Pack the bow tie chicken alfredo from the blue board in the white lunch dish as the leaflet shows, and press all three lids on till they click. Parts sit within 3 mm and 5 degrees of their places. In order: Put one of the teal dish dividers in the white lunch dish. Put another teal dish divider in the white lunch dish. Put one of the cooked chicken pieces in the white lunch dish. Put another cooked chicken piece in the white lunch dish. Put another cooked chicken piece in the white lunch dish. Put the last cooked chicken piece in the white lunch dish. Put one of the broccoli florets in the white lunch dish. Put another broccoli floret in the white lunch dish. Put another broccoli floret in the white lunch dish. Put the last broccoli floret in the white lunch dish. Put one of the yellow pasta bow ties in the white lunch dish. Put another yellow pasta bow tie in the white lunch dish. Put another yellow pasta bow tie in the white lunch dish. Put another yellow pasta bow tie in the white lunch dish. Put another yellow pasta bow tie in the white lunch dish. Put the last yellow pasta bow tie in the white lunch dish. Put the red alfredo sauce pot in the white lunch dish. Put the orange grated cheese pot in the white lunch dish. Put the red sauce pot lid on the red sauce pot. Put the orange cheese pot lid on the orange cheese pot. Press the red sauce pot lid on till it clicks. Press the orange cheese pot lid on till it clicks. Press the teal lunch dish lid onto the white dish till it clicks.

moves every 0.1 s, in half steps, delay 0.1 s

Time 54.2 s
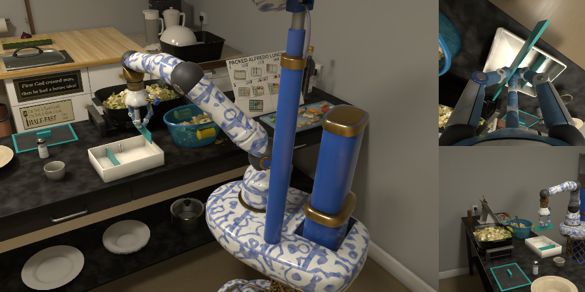C530 R427676586505600502418505442002t500489647i507505646m495505646e477608525

R437556510504466498500e459560521
R448544506503474500500
R464530506503484500500
R482512503502492501500
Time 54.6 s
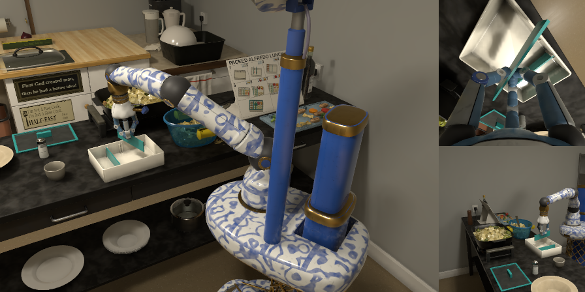C530 R415687587506600505433508426002t500490647i507505646m495505646e470619530

hold
hold
hold
R500500500
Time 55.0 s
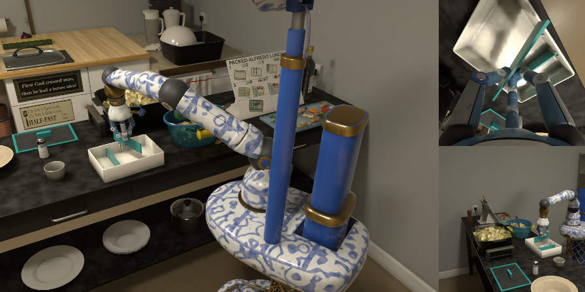C530 R413688588506600506435508425002t500490647i507505646m495505646e470619530

hold
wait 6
R498512499
R497524500
R497526500
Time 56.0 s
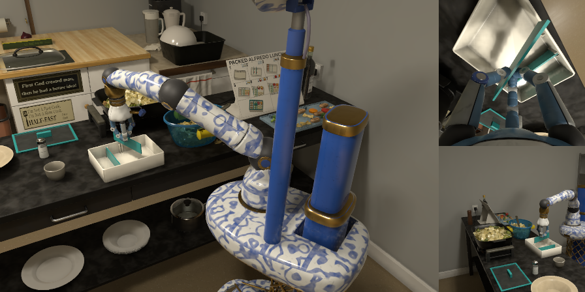C530 R413691588506600506435508425002t500490647i507505646m495505646e470620530

R500518500498502499500
R502510501500510500500
R502504501500522500500
R502500501500530500500
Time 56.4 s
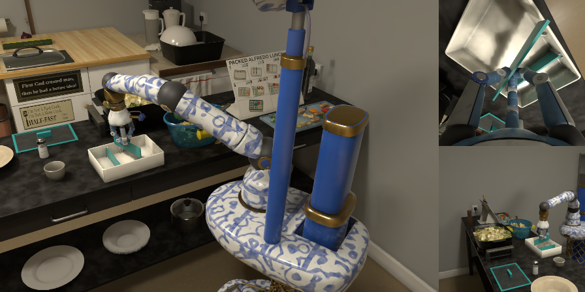C530 R413693588506600505431508428002t500489647i507505646m495505646e469621530

R500500503500530500500
R500500503500524500500
R502500501500518500500
R500502500500510500500
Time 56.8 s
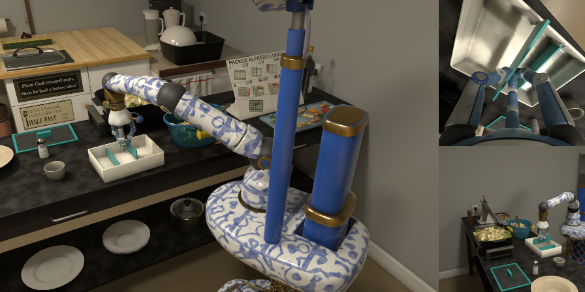C530 R413694588507600504418508443002t500490647i507505646m495505646e468623531

hold
R500500500
hold
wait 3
R502498501498500499500
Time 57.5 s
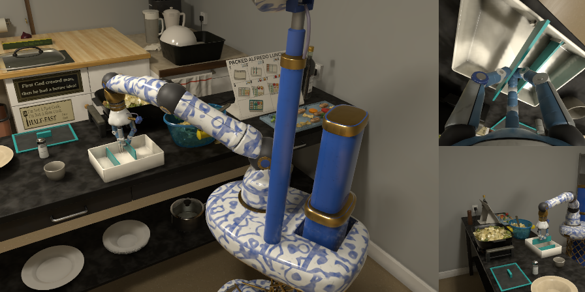C530 R413694588507600504417508445002t500490647i507505646m495505646e468623531

hold
R502500501497500500500
R500502500
R500504500
